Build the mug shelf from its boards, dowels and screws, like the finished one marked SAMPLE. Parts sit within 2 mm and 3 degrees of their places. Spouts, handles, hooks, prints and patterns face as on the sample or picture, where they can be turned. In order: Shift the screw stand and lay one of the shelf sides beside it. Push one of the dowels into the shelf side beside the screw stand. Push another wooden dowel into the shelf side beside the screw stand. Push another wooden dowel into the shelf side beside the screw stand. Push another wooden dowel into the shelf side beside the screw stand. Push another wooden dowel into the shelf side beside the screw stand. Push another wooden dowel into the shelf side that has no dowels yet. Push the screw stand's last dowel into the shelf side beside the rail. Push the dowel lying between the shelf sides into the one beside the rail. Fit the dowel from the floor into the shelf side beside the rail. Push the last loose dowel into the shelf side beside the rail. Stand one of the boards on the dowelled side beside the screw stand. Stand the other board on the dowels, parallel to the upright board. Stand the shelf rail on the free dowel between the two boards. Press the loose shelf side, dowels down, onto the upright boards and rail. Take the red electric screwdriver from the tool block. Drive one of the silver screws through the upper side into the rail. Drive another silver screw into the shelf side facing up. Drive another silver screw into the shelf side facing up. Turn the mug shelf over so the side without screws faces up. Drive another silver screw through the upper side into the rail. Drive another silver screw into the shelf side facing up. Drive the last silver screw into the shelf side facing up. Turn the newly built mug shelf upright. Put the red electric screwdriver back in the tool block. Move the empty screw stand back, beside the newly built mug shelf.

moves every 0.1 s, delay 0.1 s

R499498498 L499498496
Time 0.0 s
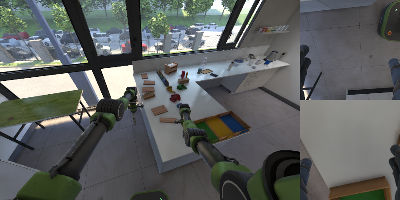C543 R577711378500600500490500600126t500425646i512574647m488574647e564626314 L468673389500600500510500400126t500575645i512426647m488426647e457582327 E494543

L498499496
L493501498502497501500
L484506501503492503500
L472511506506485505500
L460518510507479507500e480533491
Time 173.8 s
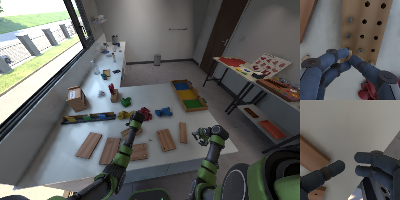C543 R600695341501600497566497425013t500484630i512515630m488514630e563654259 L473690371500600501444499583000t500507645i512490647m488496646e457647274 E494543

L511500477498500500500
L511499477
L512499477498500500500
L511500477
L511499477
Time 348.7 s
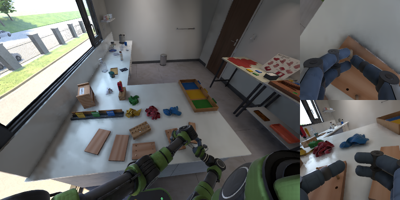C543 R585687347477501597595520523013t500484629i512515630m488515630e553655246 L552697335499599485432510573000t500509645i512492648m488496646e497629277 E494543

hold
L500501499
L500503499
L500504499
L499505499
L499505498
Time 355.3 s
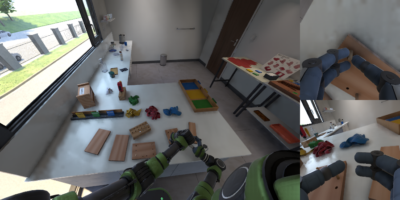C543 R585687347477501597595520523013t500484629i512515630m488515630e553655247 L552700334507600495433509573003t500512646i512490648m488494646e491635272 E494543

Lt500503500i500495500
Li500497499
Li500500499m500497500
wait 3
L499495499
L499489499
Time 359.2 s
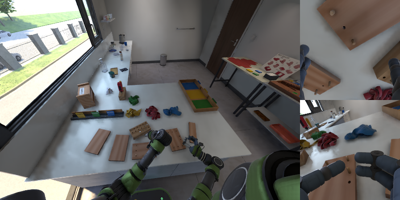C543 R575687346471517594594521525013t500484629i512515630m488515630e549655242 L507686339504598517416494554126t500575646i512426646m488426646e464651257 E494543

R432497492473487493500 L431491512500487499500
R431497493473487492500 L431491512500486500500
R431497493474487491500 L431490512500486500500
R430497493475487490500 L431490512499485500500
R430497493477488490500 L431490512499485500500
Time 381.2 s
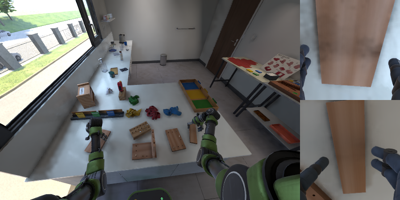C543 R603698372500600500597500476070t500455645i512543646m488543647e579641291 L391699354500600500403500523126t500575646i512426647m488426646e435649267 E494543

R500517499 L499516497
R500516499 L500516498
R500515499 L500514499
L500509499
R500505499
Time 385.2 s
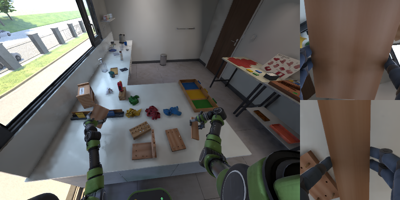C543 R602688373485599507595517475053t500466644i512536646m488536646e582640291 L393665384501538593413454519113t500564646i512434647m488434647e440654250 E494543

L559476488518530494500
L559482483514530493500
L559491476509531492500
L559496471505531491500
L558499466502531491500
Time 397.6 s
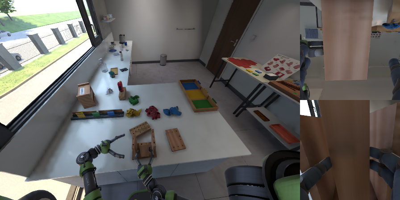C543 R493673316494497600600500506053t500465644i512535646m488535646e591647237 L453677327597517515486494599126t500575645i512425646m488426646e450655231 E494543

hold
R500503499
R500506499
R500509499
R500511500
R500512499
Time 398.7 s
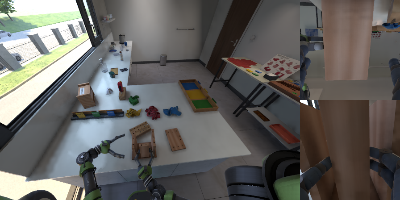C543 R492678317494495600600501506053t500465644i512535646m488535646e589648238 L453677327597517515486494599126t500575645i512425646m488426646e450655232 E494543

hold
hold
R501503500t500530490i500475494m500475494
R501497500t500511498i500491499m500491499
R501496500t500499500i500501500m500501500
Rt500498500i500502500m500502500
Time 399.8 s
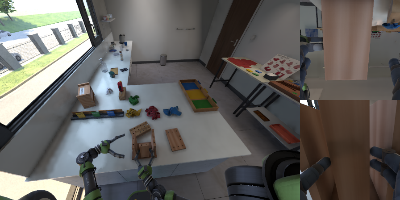C543 R493677316494497600600500506066t500458645i512542646m488541646e590648237 L453677327597517515486494599126t500575645i512425646m488426646e450655231 E494543

hold
hold
hold
hold
Rm500502500
R501501500
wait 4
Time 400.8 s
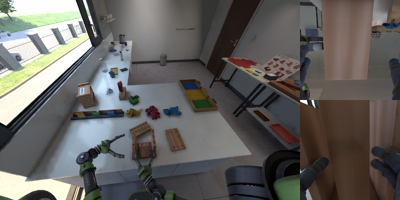C543 R493678316494497600600500506071t500455645i512543646m488543647e590648237 L453677327597517515486494599126t500575645i512425646m488426646e450655231 E494543

R501500495
R502500490m500503500
R502500482m500502500
R502500477m500499500
R502500477m500499500
R501500481
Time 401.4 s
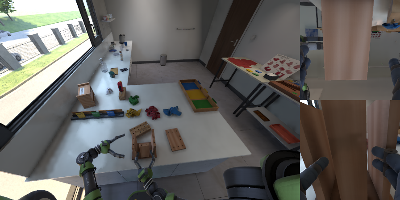C543 R493678312494497600600500506072t500455645i512543646m488545647e592647240 L453677327597517515486494599126t500575645i512425646m488426646e450655231 E494543

R501500488
hold
hold
hold
hold
hold
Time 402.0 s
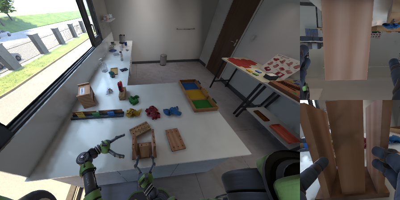C543 R494678307494497600600500506071t500455645i512543646m488544647e594647245 L453677327597517515486494599126t500575645i512425646m488426646e450655231 E494543

R499499499
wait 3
R500499499
R500496499e500497500 L500496499e501496499
R500490499e500491500 L500490499e501490499
R500482499e500482500 L500482499e501482499
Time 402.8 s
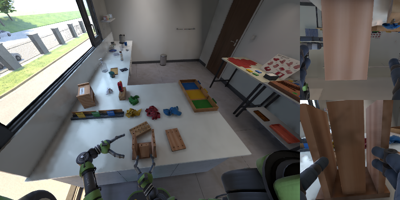C543 R493678307494497600600500506071t500455645i512543646m488544647e594647245 L453677327597517515486494599126t500575645i512425646m488426646e450655231 E494543

R500475499e500476500 L500475499e501476499
R500468499e501472500 L500468499e501473499
R500467499e502472500 L500467499e501472499
R500469499e501472500 L501469499e501473499
R500472499e500473500 L501472500e501473499
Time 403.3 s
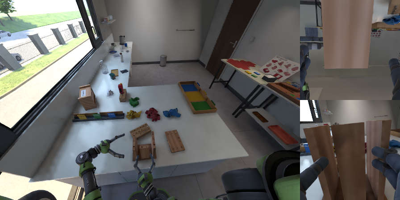C543 R493676307494497600600500506071t500455645i512543646m488544647e594647245 L453675326597517515486494599126t500575645i512425646m488426646e450655231 E494543

R500473499e500473500 L500473500e500473499
R500473499e500473500 L500473500e500473500
R500473499e500473500 L500473499e501473499
R500474499e500473500 L500473499e501473499
R500473499e500473500 L500473499e501473499
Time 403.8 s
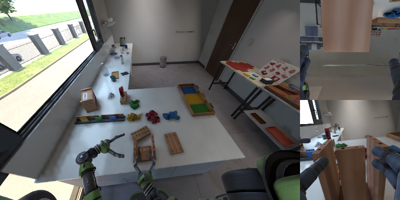C543 R493676307494497600600500506071t500455645i512543646m488544647e594647245 L453675327597517515486494599126t500575645i512425646m488426646e450655231 E494543

R500473499e500473500 L500473499e501473499
R500472499e500473500 L500472499e501473499
R501473499e500473500 L500473499e501473499
R501476499e499473500 L500476499e500473500
R501483499e498477500 L500483499e500476500
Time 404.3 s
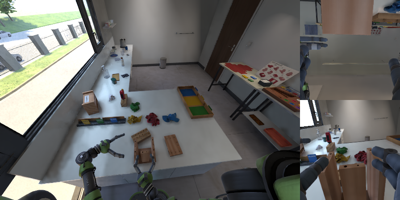C543 R493676307494497600600500506071t500455645i512543646m488544647e594647245 L453675327597517515486494599126t500575645i512425646m488426646e450655231 E494543

R500491499 L500490499
hold
hold
hold
R503497502500503503500t500495500i500505500m500505500
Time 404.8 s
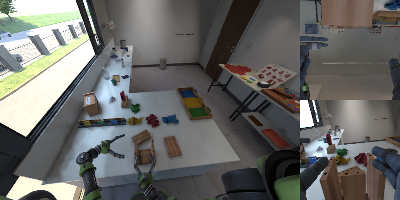C543 R493678307494497600600500506071t500455645i512543646m488544647e594647245 L453677326597517515486494599126t500575645i512425646m488426646e450655231 E494543

R507494504499507507500t500487500i500514500m500513500
R513490508499514514500t500479500i500521500m500521500
R518487511498519519500t500474500i500526500m500526500
R522487513497523523500t500481500m500519500
R525488515497525526500
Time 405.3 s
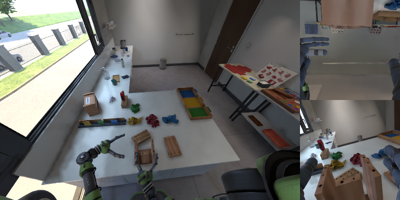C543 R498675310510499600598516490120t500431646i512568647m488569647e591648245 L453677326597517515486494599126t500575645i512425646m488426646e450655231 E494543

R526491515496526527500
R526494516497526527500
R526498516497526526500
R526501516497527526500
R526503516497527527500
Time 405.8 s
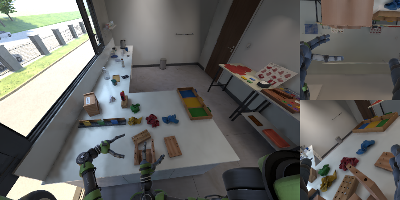C543 R510673316543514589576549456126t500425646i512574647m488574647e582651244 L453677326597517515486494599126t500575645i512425646m488426646e450655231 E494543

R526505516496527527500
R526508517497526527500
R527511517497526527500
R528515517497526526500
R528517517496526526500
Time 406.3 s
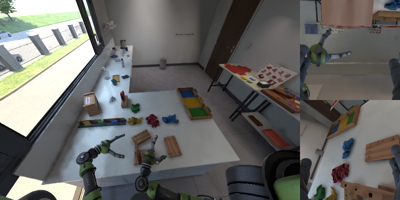C543 R521677323563540567530567432126t500425646i512574647m488574647e572654242 L453677326597517515486494599126t500575645i512425646m488426646e450655231 E494543

R528520517496526526500
R528523517497526527500
R529526517497526527500
R529529517497526527500
R530531517497526526500
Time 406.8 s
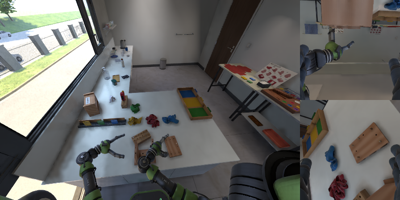C543 R533687330562567540477565427126t500425646i512574647m488574647e564655243 L453677326597517515486494599126t500575645i512425646m488426646e450655231 E494543

R530534517497526526500
R530537517497526526500
R530540516497525527500
R530544516497525527500
R531547516497525527500
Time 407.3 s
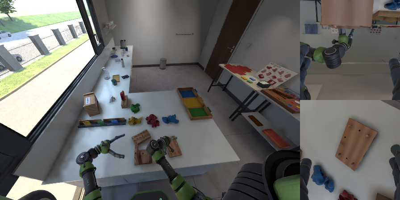C543 R545703337542589516431543442126t500425646i512574647m488574647e557655246 L453677326597517515486494599126t500575645i512425646m488426646e450655231 E494543

R531551516497526526500
R530553516497525526500
R527553514497523523500
R523549512498519520500
R516541508499513514500
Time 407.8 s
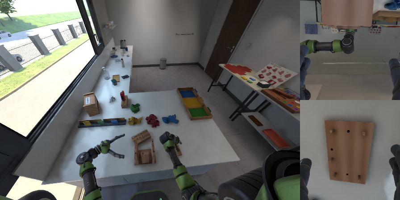C543 R556725344510599502405510471126t500425646i512574647m488574647e554655254 L453677326597517515486494599126t500575645i512425646m488426646e450655231 E494543

R510531504499508508500
R504519500
hold
hold
hold
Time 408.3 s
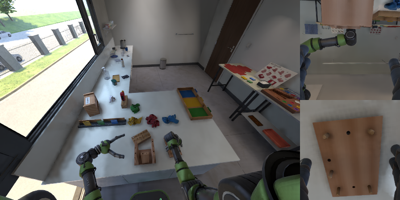C543 R559735345500600500402500480126t500425646i512574647m488574647e554654260 L453677326597517515486494599126t500575645i512425646m488426646e450655230 E494543

hold
R501505499
R501510498
R501515498501500501500
R500517498
R500517499
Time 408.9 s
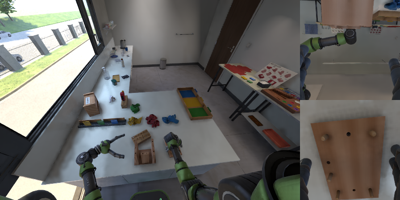C543 R559738345500600500402500480126t500425646i512574647m488574647e554654260 L453677326597517515486494599126t500575645i512425646m488426646e450655231 E494543

R500515499500500500500
R500510499
hold
hold
hold
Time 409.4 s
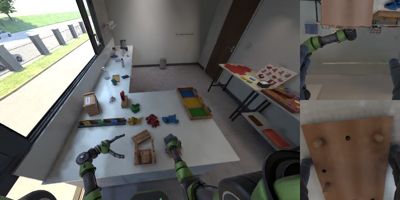C543 R559744345500600500402500480126t500425646i512574647m488574647e554654262 L453677326597517515486494599126t500575645i512425646m488426646e450655231 E494543

Rt500504500i500496500m500496500
Rt500505500i500495500m500495500
Ri500495500
Rt500504499i500496499m500497499
Rt500504500i500496500m500496500
Rt500504500i500495500m500496500
Rt500499500i500500501m500499500
Rt500516504i500487503m500489503
Rt500534503i500474503m500476503
Rt500548500i500463502m500464503
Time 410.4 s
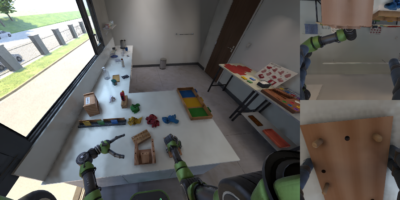C543 R559744345500600500402500480117t500432646i512566647m488566647e554654262 L453677326597517515486494599126t500575645i512425646m488426646e450655231 E494543

hold
Ri500462501m500463502
Rt500545499
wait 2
R500491499 L501499500
R500482499 L502499501501501500500
R499469499501501501500 L503499503502501499500
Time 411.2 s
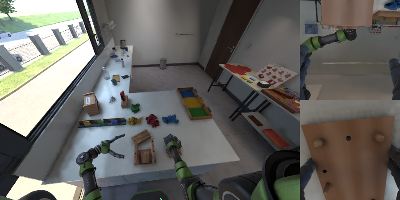C543 R559744345500600500402500480113t500436646i512566647m488566647e554654262 L453677326597517515486494599126t500575645i512425646m488426646e450655231 E494543

R497459499504503503500 L504498504503502499500
R492449498509507509500 L505498505503503499500
R486444497513511515500 L506497507504504499500
R481440496517514521500 L508497508504505498500
R478439496519516524500 L509496510505506497500
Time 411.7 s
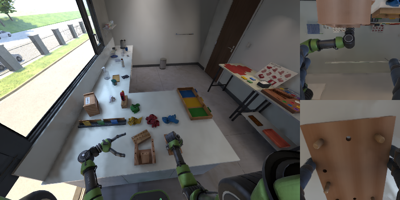C543 R557727344492599508401493486113t500436646i512566647m488566647e555655253 L455676328598516512489490599126t500575645i512425646m488426646e449655232 E494543

R475439496518517526500 L510496511506507497500
R473439497516517528500 L511496513507507497500
R471440497514516530500 L512496514507508497500
R470441497512516531500 L513496516508509497500
R469444496509515533500 L513495517508510496500
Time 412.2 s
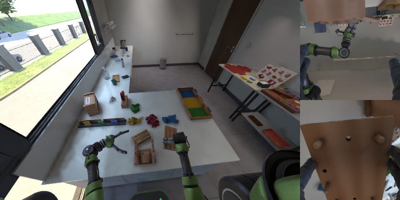C543 R545702344463585537409459504113t500436646i512566647m488566647e556655239 L459675333599511504498482598126t500575645i512425646m488426646e444655240 E494543

R467445496506514534500 L514495517508510496500
R466448497503512534500 L514494517508509496500
R465451497500511535500 L515494517509509496500
R464455497497509535500 L515494517509509496500
R463458497494507535500 L515495517509510496500
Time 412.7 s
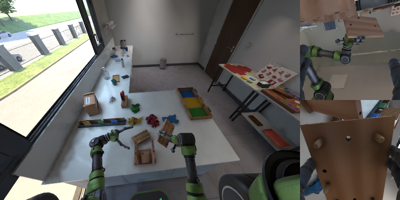C543 R531679344438558553440421515113t500436646i512566647m488566647e556654233 L465673341599505491511471595126t500575645i512425646m488426646e440654251 E494543

R462463497491505535500 L514495517508509497500
R463467498488503534500 L514495517508509497500
R463474498485501533500 L514495515507508497500
R464479498483499532500 L514495514507508497500
R464484498480497530500 L513495511506507497500
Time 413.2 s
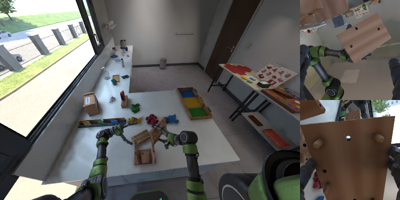C543 R515663343421530554486406531113t500436646i512566647m488566647e555654235 L471671348597502478521459589126t500575645i512425646m488426646e437650266 E494543

R465488498478496529500 L513496510506507497500
R466493498476494527500 L513496507505506498500
R467498498474493525500 L513497505504504499500
R470502499473492522500 L512498501503502499500
R472505499474492520500 L511498499
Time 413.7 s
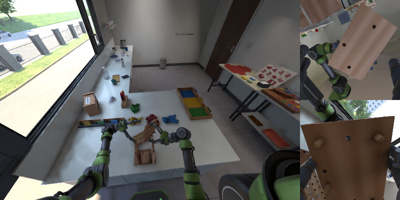C543 R500658342410510543520422559113t500436646i512566647m488566647e556655243 L476669352595500469528451583126t500575645i512425646m488426646e437646276 E494543

R477505499478493516500 L508499497
R483504499484495512500 L506499496500501500500
R490502498491497506500
R496501498496499503500 L502499498
hold
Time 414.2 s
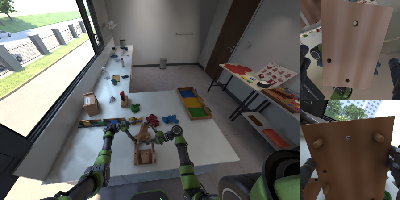C543 R491660342406501533528449581113t500436646i512566647m488566647e555655251 L479669351595500467528450582126t500575645i512425646m488426646e438646276 E494543

hold
hold
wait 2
L506499497
Rt500544499i500461502 L512499495
L517499493
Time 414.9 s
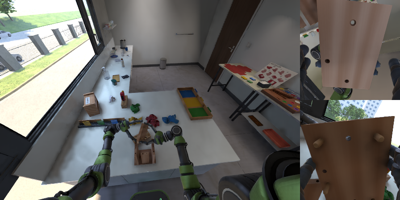C543 R491660342406500533529450582113t500436646i512566647m488566647e555655251 L480669351594500467529450582126t500575645i512425646m488426646e438646276 E494543

L518499493
L517499492
L515499493
L510499495
hold
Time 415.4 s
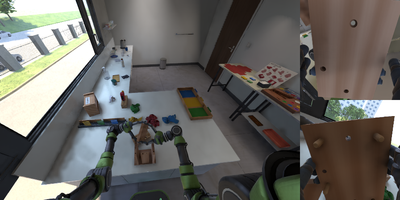C543 R491660342406500533529450582113t500436646i512566647m488566647e555655251 L486669349594501467529450582126t500575645i512425646m488426646e441648272 E494543

hold
hold
Lt500495500i500505500m500505500
Li500506500
Lt500495500i500506500m500505500
Lt500495500i500505500m500505500
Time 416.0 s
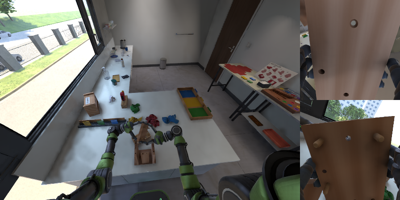C543 R491660342406500533529450582113t500436646i512566647m488566647e555655251 L488669348594500467529450582122t500570646i512431646m488431647e441648271 E494543

Lt500495500i500505500m500505500
Lt500495500i500502500m500505500
Lt500492502i500507502m500506502
Lt500475504i500520504m500519504
Lt500458502i500534503m500532504
Lt500454500i500537502m500536502
Lt500454499i500538501m500537501
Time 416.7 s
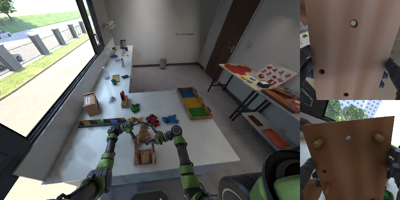C543 R491660342406500533528450582113t500436646i512566647m488566647e555655251 L488669348594500467529450582114t500566646i512434647m488434647e441648271 E494543

Li500539501
Lm500538501
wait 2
Rt500522502i500480503m500481503
Rt500501500i500500501m500500501
Rt500499500i500502500m500502500
Rt500498501i500503500m500503500
Rt500497501i500503500m500503500
Rt500493501i500506500m500505500
Rt500493500
hold
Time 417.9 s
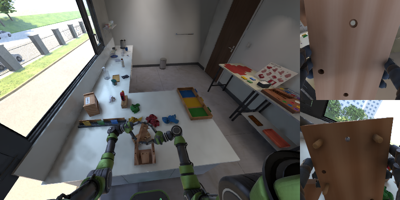C543 R491660342406500533529450582125t500429646i512571647m488571647e555655251 L488669348594500467529450582113t500564646i512434647m488434647e441648271 E494543

Rt500499500m500501500
hold
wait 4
R508499496
R518499493
R533500489500501499500
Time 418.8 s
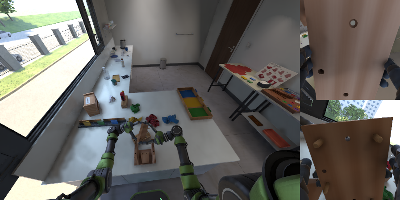C543 R492660341406500533528450582126t500425646i512574647m488574647e555655251 L488669348594500467529450582113t500564646i512434647m488434647e441648271 E494543

R544500489500503498500 L501498498501499500500
R551503502499511494500 L501496497503495501500
R552505519498519490500 L501494496506489502500
R550508534497527486500 L500490493510481503500
R547508541497531483500 L500488491514474503500
